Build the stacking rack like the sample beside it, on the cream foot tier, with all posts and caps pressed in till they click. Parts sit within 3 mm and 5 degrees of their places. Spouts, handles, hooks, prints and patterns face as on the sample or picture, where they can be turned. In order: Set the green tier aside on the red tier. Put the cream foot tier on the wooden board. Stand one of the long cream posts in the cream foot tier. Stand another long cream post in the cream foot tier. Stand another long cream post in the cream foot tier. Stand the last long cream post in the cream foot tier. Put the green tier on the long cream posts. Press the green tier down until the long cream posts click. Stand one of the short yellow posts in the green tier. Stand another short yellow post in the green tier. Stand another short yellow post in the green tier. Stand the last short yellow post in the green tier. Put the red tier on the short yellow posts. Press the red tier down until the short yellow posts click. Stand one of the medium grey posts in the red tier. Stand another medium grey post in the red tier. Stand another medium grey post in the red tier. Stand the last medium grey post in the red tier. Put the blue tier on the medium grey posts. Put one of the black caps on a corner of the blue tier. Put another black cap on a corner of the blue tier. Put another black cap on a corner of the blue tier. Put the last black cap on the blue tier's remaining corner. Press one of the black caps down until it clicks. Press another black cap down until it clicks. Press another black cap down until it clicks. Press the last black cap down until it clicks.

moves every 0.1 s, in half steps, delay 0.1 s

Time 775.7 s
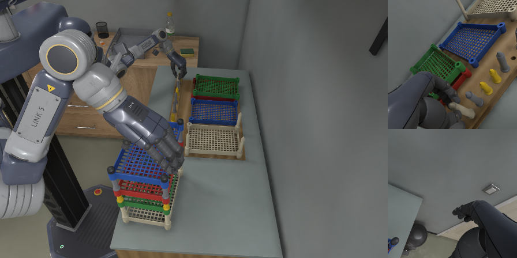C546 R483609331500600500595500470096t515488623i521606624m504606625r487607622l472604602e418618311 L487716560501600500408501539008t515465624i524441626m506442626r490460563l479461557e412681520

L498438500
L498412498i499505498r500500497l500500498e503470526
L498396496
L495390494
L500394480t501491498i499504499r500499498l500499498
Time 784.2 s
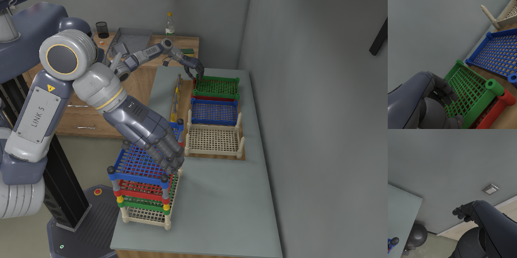C546 R483609331500600500595500470096t515488623i521606624m504606625r487607622l472604602e418618311 L513716558537593503413534535026t515474624i521433625m504433625r488432622l472430609e416683518

hold
L496510498
L496524498
L498534496
L498538496500502500500
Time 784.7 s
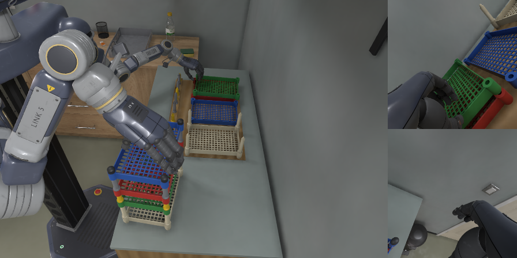C546 R483609331500600500595500470096t515488623i521606624m504606625r487607622l472604602e418618311 L513718558537593503413534535026t515474624i521433625m504433625r488432622l472430609e416683517

L498536498
L498526500
L496512498
hold
hold
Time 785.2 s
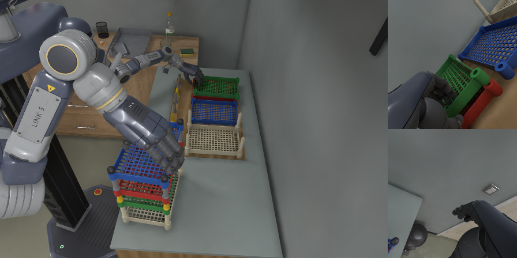C546 R484609331500600500595500470096t515488623i521606624m504606625r487607622l472604602e418618311 L513727558537593502413534536026t515474624i521433625m504433625r488432622l472430609e418684516

hold
Lt500497500i500503500m500504500r500504500l500504500
Lt500496500i500504500m500505500r500505500l500505500
Lm500505499r500505500l500505500
Lt500496500i500504500m500505499r500505500l500506500
Li500504500m500505500r500505500l500506500
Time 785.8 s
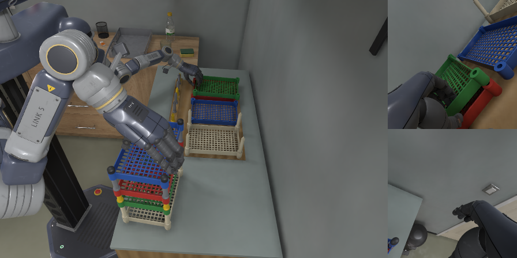C546 R483609331500600500595500470096t515488623i521606624m504606625r487607622l472604602e418618311 L513727558537593502413534536019t516471624i521436625m504437625r488436622l472435609e418684516

Lt499497500i500504500r500505500l500506500
Lt499497500i500504500m500504500r500505500l500506500
Lt500496500i500504500m500505500r500505500l500506500
Lt500496500i500504500m500505500r500506500l501505500
Lt500496500i500505500m500505500r500505500
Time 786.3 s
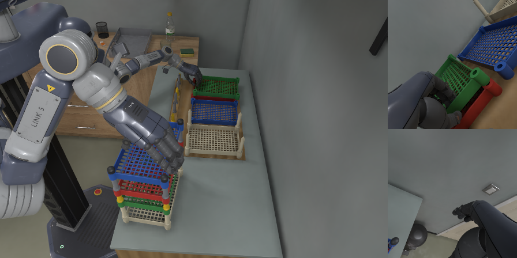C546 R483609331500600500595500470096t515488623i521606624m504606625r487607622l472604602e418618311 L513727558537593502413534536008t515466624i521442625m504444625r488444622l472444610e418684516

Lt500496500i500505500m500504500
Lt500496500i499500500
Lt502481492i499510495m500504497r500503500l500502500
Lt505463479i498521489m501510494
Lt508452465i498529483m501515491
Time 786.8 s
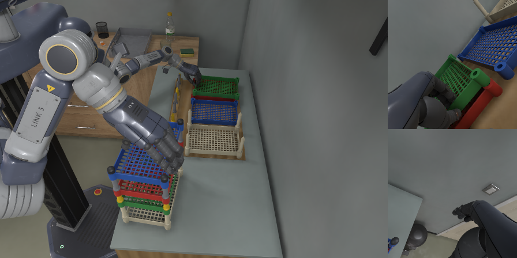C546 R483609331500600500595500470096t515488623i521606624m504606625r487607622l472604602e418618311 L513727558537593503413534536000t515461624i521445625m504449625r488450622l473448610e418684516

Lt507455467i497530483m501515491r501509495
Lm500517490r502510495l500502500
Lt507457468i497531482
hold
Lr501506497
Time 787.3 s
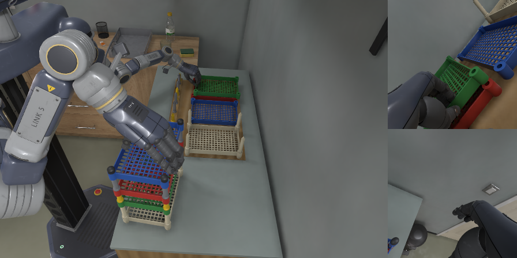C546 R483609331500600500595500470096t515488623i521606624m504606625r487607622l472604602e418618311 L513727557537593502413534536000t517457622i521445625m504449625r488453621l472450610e418684516

hold
L498492500
L498482500
L498464498t505457469i497532481
L498442498500504498500
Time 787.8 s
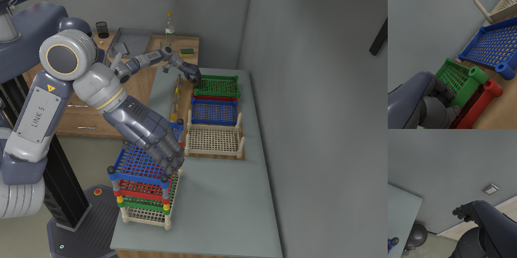C546 R484609331500600500595500470096t515488623i521606624m504606625r487607622l472604602e418618311 L513725558537593502413534536000t517457622i521445625m504449625r488453621l472451610e417684516

L498426500500508498500
L496422500500508500500e499476524
L496436498500506500500e498478522
L498456498500504498500
L498474498
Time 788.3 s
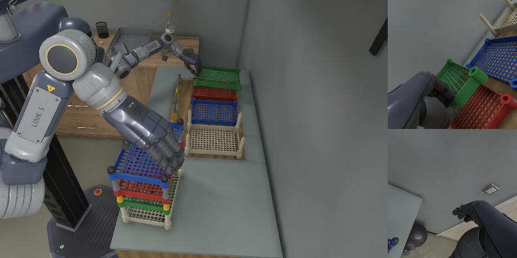C546 R483609331500600500595500470096t515488623i521606624m504606625r487607622l472604602e418618311 L513710558537593501415533541000t517457622i521445625m504449625r488453621l472451610e417679520

L498488500500502498500
Lt504457470r501506497
hold
hold
L496494484
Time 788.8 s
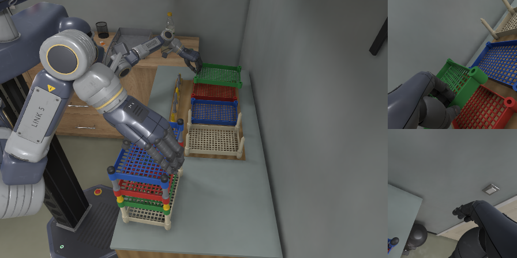C546 R484609331500600500595500470096t515488623i521606624m504606625r487607622l472604602e418618311 L513705558537593500416534542000t517457622i521445625m504449625r487453621l473451610e417678521

L494488466
L490482441500498498500t503458470i497533481r502505498
L488476419
L486472403
L485470397500500496500e474538460
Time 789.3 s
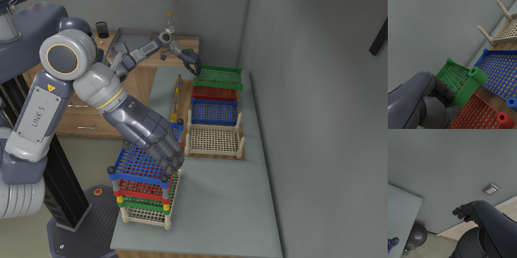C546 R483609331500600500595500470096t515488623i521606624m504606625r487607622l472604602e418618311 L512702546537593500415534541000t517458622i521445626m504449625r488453622l473451610e413685516

L487468395r501506496
L487468395500498498500
L485470395
L485470395498500498500
L487468395498500496500
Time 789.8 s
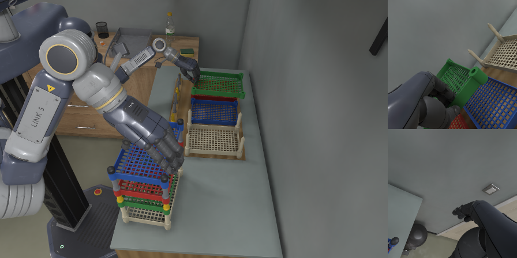C546 R483609331500600500595500470096t515488623i521606624m504606625r487607622l472604602e418618311 L509695517538592501415535540000t517458622i521445626m504450625r488453621l473451610e407695504

L487470395e494516466
L485470393500500498500e497512472
L485470395500498498500e503510474
L485472395t502458471i497533480m501516490
L485476397
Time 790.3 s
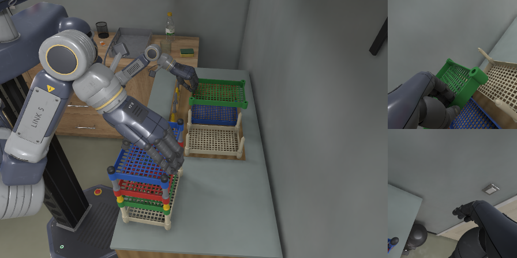C546 R483609331500600500595500470096t515488623i521606624m504606625r487607622l472604602e418618311 L506687488540592501415536539000t517458622i521445626m504450625r488453621l473451610e407699494

L487486395498500496500
L487500397498498496500
L487526415
L490548441
L495548468
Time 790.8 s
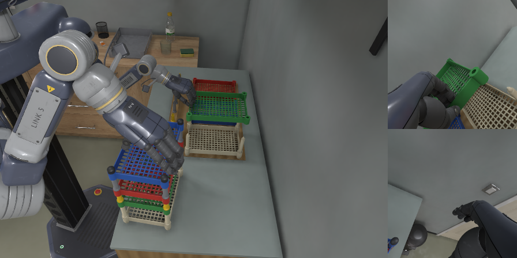C546 R483609331500600500595500470096t515488623i521606624m504606625r487607622l472604602e418618311 L503686460541591501415538538000t516458622i521445626m505449625r488453621l473451610e406703484

L497534488
L498518500
hold
hold
hold
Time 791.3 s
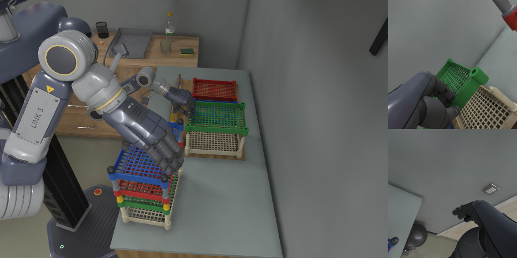C546 R483609331500600500595500470096t515488623i521606624m504606625r487607622l472604602e418618311 L503695456541591501415538538000t516458622i521445626m505449625r488453621l473451610e400704474

Lt501458472
hold
L496498502
L496498504
hold
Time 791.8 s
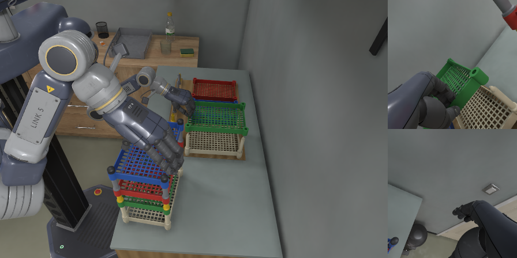C546 R483609331500600500595500470096t515488623i521606624m504606625r487607622l472604602e418618311 L502695456541591501415538538000t516458623i521445625m505450625r488453621l473451610e400704474

hold
hold
L500506500
L500516500498498500500
L498522502
L498524502498498500500
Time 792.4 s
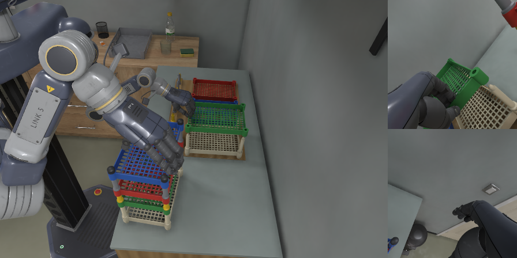C546 R483609331500600500595500470096t515488623i521606624m504606625r487607622l472604602e418618311 L503697456540592500415537537000t516458623i521445625m505450625r488453621l473451610e399705472

L498522500
L498518500
L498514500
L498512502
L498506502
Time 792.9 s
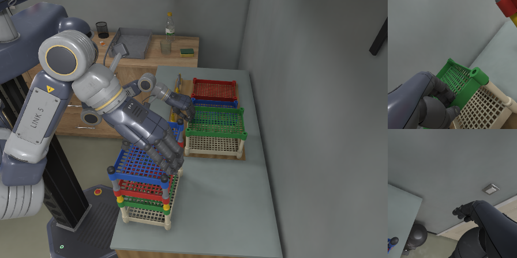C546 R483609331500600500595500470096t515488623i521606624m504606625r487607622l472604602e418618311 L503702456540592500414537536000t516458623i521445625m505450625r488453621l473451610e395705466

hold
Lt500458472i497533479
hold
L496500500500500500500t500467481i498526486m501513492r501504498
Lt499488496i499509497m500504498r500502499
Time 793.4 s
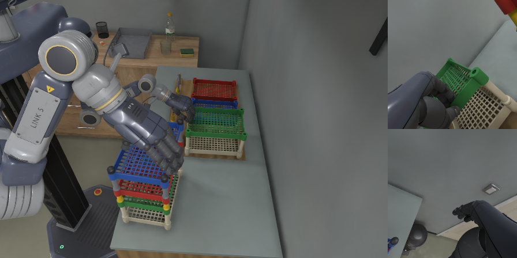C546 R483609331500600500595500470096t515488623i521606624m504606625r487607622l472604602e418618311 L503703456540592500414537536000t516458623i521445625m505450625r488453621l473451610e394704465

L498498502t500501500i500499500m500499500r500499500l500499500
Lt500502500i501498500m502498500r500498500l500497500
Lt500502500i501497500m501497500r500497500l500496500
Lt500503500i500496500m500496500r500496500l500495500
Lt499509501i500492500m500489500r500491500l500486500
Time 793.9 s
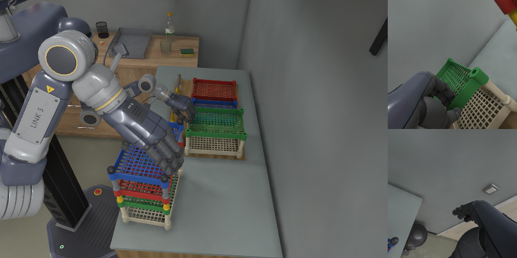C546 R483609331500600500595500470096t515488623i521606624m504606625r487607622l472604602e418618311 L503703457540592500414537536002t516461623i521442626m505447625r488450621l473448609e394704465

Lt499509501i500495500m500491500r500491500
Lt499505501i500498500m500494500r500490500
hold
hold
Lr500498500
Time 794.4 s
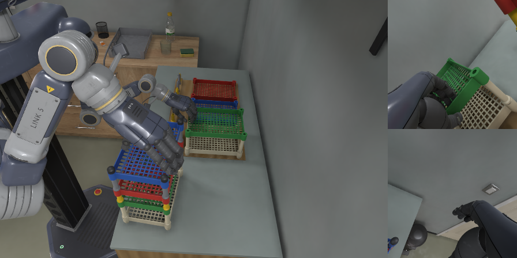C546 R483609331500600500595500470096t515488623i521606624m504606625r487607622l472604602e418618311 L503703457540592500414537536018t515470625i521436626m504437625r488438621l473435609e394704465

L498498500
L498494500
L498490500
L498484500
L498478502
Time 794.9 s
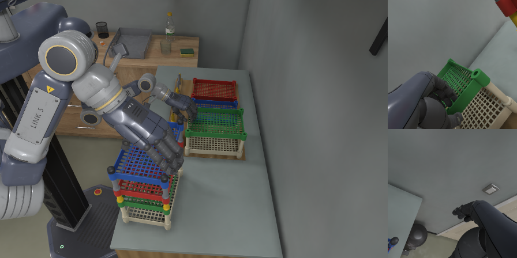C546 R483609331500600500595500470096t515488623i521606624m504606625r487607622l472604602e418618311 L503702456540592500414537536018t515469625i521437626m504437625r488436621l473435609e395705466

L498466502
L498456500e534496561
L496462500e532494555
L496474502e524494536
L498486500e514496519
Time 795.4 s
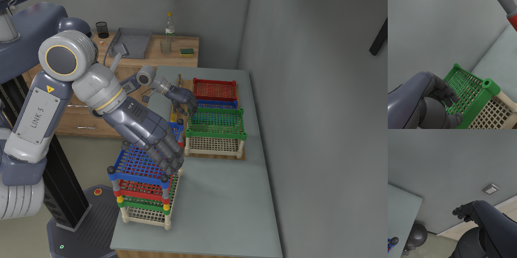C546 R483609331500600500595500470096t515488623i521606624m504606625r487607622l472604602e418618311 L503693456540592500414537536018t515469625i521437626m504437625r488436621l473435609e401704477

Le507498507
hold
hold
L497498494498502504500t500495500i500506500m500504500r500504500l500505500
L499498486499502510500t500494500i500507500m500505500l500506500
L499498472502502518500t500494500i500507499m500505500r500505500l500506500
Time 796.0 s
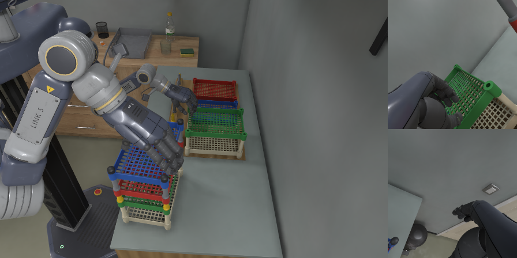C546 R483609331500600500595500470096t515488623i521606624m504606625r487607622l472604602e418618311 L503692456538592499414536536016t515468625i521438626m504438625r488437621l472436610e404704480

L500496460500502524500t500495500i500507499m500505500r500505500l500506500
L501492450501502528500t500495500i500506500m500505500r500505500l500506500
L500492446501502532500t500495500i500505500m500505500r500505500l500505500
L499494452501502532500t500495500m500505500r500505500
L500496462501502528500t500495498i499504498m500501499r500504500
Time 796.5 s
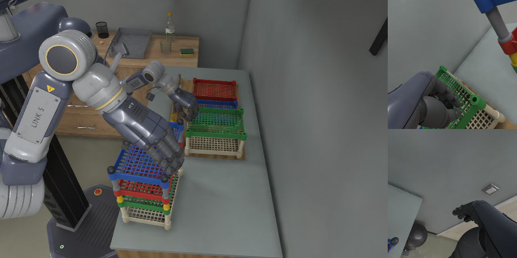C546 R483609331500600500595500470096t515488623i521606624m504606625r487607622l472604602e418618311 L502691444515599500409514538000t515460625i521448626m504446625r488445622l472446610e426695493

L499500472500502518500t501490496i499506498m500502499
L496504478499502510500t500494498i499504499m500500499
L497514488t501495499
L498524496
L498528498
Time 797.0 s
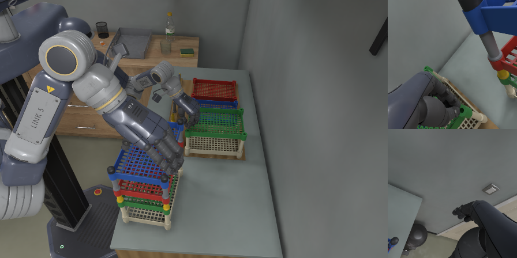C546 R483609331500600500595500470096t515488623i521606624m504606625r487607622l472604602e418618311 L502693437500600500408500540000t514458624i521448626m504448624r488449622l472447610e437690493

L498526500
L498528500
L496530500
L498538502t501491497i500507498m500502500
L500544502t502486495i499510496m500503499
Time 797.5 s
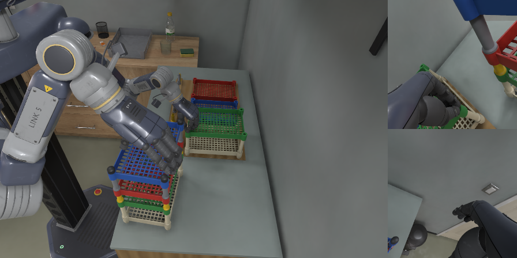C546 R482609331500600500595500470096t515488623i521606624m504606625r487607622l472604602e418618311 L502697436501600499408502539000t514457624i521448626m504448624r488449622l472447610e433693491

L502546502t502487495
Lt502490496i499508497
Lt503487495i500509496r500504500l500504500
Lm500503499
L504542504
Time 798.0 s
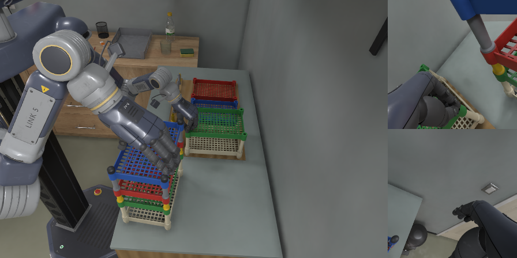C546 R482609330500600500595500470096t515488623i521606624m504606625r487607622l472604602e418618311 L501698436502600499408502540000t513455623i521450626m504448625r488449622l472448610e432693491

L504530504e490504503
L504514504
L506486503
L514458503t502492498i499503499m500501500r500497500l500496500
L540446500t502493498
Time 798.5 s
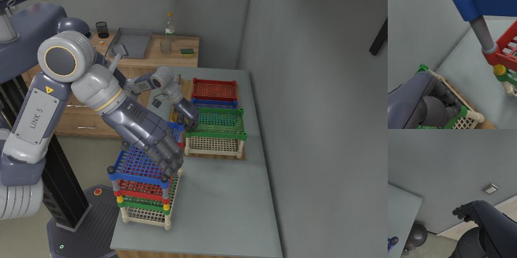C546 R483610330500600500595500470096t515488623i521606624m504606625r487607622l472604602e418618311 L502697436500600500408500540000t513456624i522451625m504449625r488453622l472451610e435691492

L566456497t502493498i499502499
L590474495t502495499i499502499
L604488493t502494498i499503499e559448490
L608494493e557446484
L608496493t502494498e554446474
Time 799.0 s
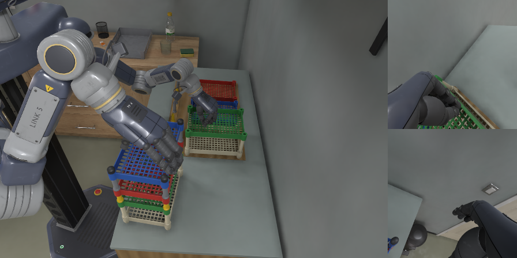C546 R483609331500600500595500470096t515488623i521606624m504606625r487607622l472604602e418618311 L523688435499600500408499540000t513457625i521450625m504449625r488450622l472447610e452679491

L608496493t502497499i500501499e551446467
L606498495e550442461
L600506494e546442455
L590516495t501497499
L558528496i500499500m501500500
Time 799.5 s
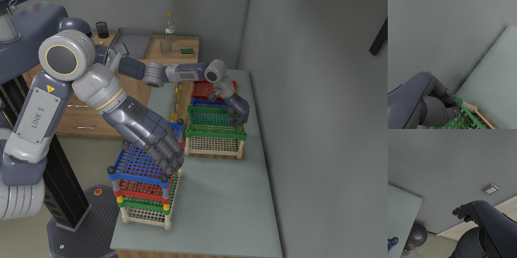C546 R483609331500600500595500470096t515488623i521606624m504606625r487607622l472604602e418618311 L552688434499600500408499540000t513458625i521450625m504449625r488450622l472447610e466663482

L524536500
L506536501
L498532502
L496530500m499500500
R498500500 L496532500
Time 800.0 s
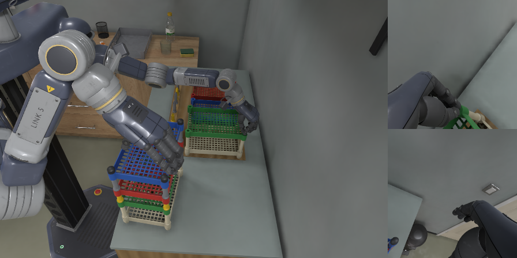C546 R483609331500600500595500470096t515488623i521606624m504606625r487607622l472604602e418618311 L561697433499600500408500540000t513458624i521450625m505449625r488450622l472447610e468661477

L496536502t502491497i500503499m500501500r500504500l501504500
L498542502t502489496i500504498
L498544504t503487496m500501500
L496544504t503485495i500504498r500501500
Lt504484495
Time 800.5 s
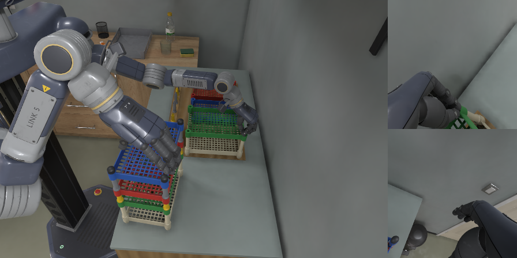C546 R482609331500600500595500470096t515488623i521606624m504606625r487607622l472604602e418618311 L561698433502600499408502540000t512461625i521453624m504451624r488453622l473450610e468662476

Lt504483495i499504498m500501500
Lt504482494
hold
hold
L497530506
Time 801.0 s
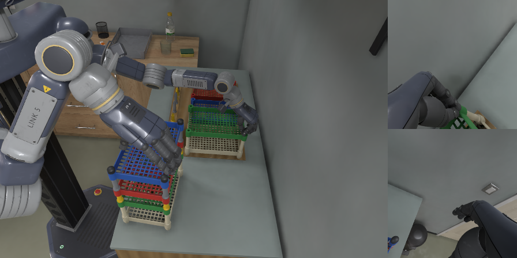C546 R482609331500600500595500470096t515488623i521606624m504606625r487607622l472604602e418618311 L561698433502600499408502540000t512459625i521455624m504450623r488453622l473451610e468661476

L497516506
L499490506
L499466510
L499454532500496500500t504491497i500499500m500501500r500496500l499499500
L496460559500492498500t504492498m500501500l500496500
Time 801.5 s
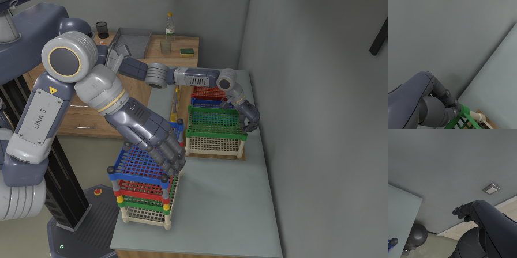C546 R484610330499600500595501470096t515488623i521606624m504606625r487607622l472604602e418618311 L562694434500600500408500539000t512458624i521454624m504449625r488453622l473451610e468660477

L499474585500490498500e494492543
L502488598500488500500
L505494604500486500500t503493498i499500500
L506500600498486502500t503494498i500499500m500501500
L505506588500488500500t503495499i500499500
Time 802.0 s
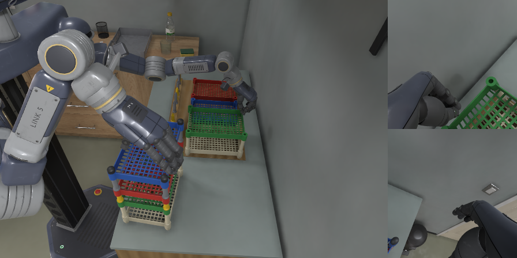C546 R483609331500600500595500470096t515488623i521606624m504606625r487607622l472604602e418618311 L562689459500600500404500528000t512458625i521452625m504449625r488449622l473447610e466659488

L501512570500490500500t503496499i500499500m501500500
L498520542t503498499i500498500
L498528516
L496530502t502496499
L498530498t502495499
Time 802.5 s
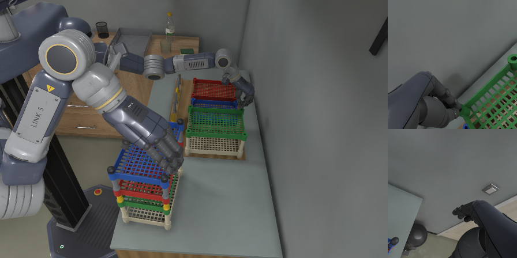C546 R483609331500600500595500470096t515488623i521606624m504606625r487607622l472604602e418618311 L563695473500600499403500523000t512460624i521452625m505449625r488449622l473447610e463661493

L498528498
L496528500i501498500
L494538501t503488496i500503498m500501500r500504500l500504500
L494544501t504482494i500506498m500502500
L494546501
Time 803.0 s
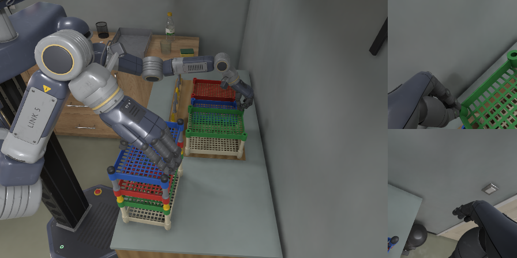C546 R482609330500600500595500470096t515488623i521606624m504606625r487607622l472604602e418618311 L563698472502600499403502523000t512459625i521454624m505450624r488451622l473449610e463663492

Lt504482494i499505498
L494544501501500506500
hold
L494542503
L494530503
